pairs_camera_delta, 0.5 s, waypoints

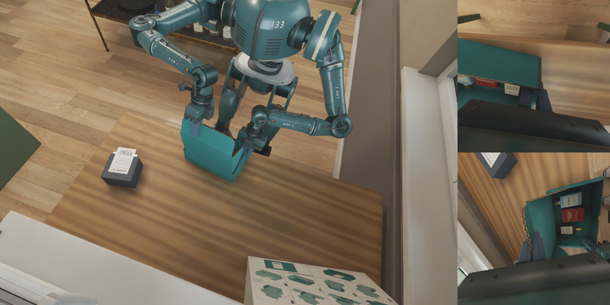R -112 -71 870, -21 73 65, 43 -53 73, 2. L 74 14 1074, -20 73 65, 88 43 -21, 9. Base. Camera 1722, 4 -51 -86

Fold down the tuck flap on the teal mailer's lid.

R: position x=+4 y=-2 z=+16 rotation rx=-26.8 ry=-13.5 rz=+6.5 grip=-2 | L: position x=+0 y=+0 z=+0 rotation rx=-0.1 ry=+0.4 rz=+0.1 grip=-2 | base forward=+0 left=+0 turn_left=+0.0
